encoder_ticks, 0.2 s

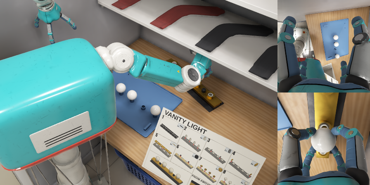R joints -27 53 49 67 56 -93 74, 70 -781 113, 1 3 -100, -62 -79 -3, 45, tips 0 -29 123, 29 0 123, 0 30 123, -29 0 123. L joints 153 20 -94 94 133 -59 -117, 272 -140 510, 32 -19 -93, 78 -50 37, 126, tips 0 73 123, 73 0 123, 0 -73 123, -73 0 123. Torso joints 605. Base. Camera -698 70 1157, 58 -36 -73, -51 -86 2
1739,2651,2601,2811,2686,986,2886,45,0,-29,123,29,0,123,0,30,123,-29,0,123,3793,2280,973,3118,3564,1374,714,126,0,73,123,73,0,123,0,-73,123,-73,0,123,605,0,0,2048

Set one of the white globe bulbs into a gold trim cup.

1747,2644,2610,2812,2670,979,2881,30,0,-18,119,13,0,117,0,13,117,-12,0,117,3793,2279,973,3119,3563,1375,714,126,0,73,123,73,0,123,0,-73,123,-73,0,123,606,0,0,2048
